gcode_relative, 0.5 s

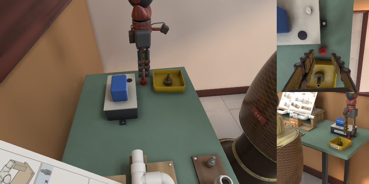R 562 -259 81, 0 0 -100, -4 -100 0, 46. Camera 623 277 474, -4 -71 -70, -99 11 -5

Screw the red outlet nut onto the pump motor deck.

G91 G1 X1.3 Y1.2 Z-22.8
